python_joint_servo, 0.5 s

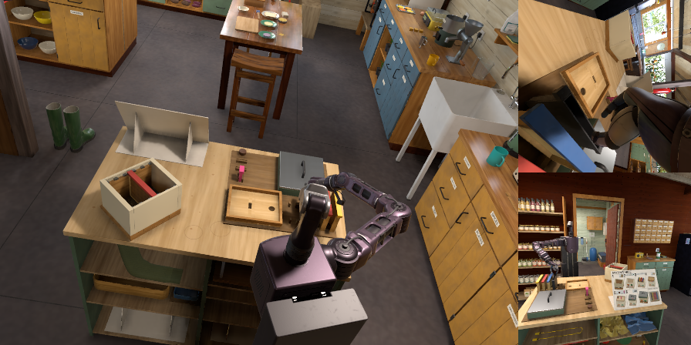R joints 87 69 -101 86 115 -35 -81, 559 -335 172, 47 -18 -87, 31 95 -2, 17, tips 13 19 104, 13 60 106, 6 37 62, -8 34 56, -18 33 50. Torso joints 762. Base. Camera -511 408 1327, 69 -31 -65, -27 -95 17
arm.servo_j([1.516, 1.209, -1.766, 1.495, 2.015, -0.618, -1.419])
arm.gripper.move(0.017)
arm.move_thumb(0.013, 0.019, 0.104)
arm.move_index(0.013, 0.060, 0.106)
arm.move_middle(0.006, 0.037, 0.062)
arm.move_ring(-0.008, 0.034, 0.056)
arm.move_little(-0.018, 0.033, 0.050)
torso.move(0.762)
base.move(0.000, 0.000, 0.000)

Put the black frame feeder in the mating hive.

arm.servo_j([1.490, 1.171, -1.791, 1.433, 2.077, -0.588, -1.492])
arm.gripper.move(0.016)
torso.move(0.765)
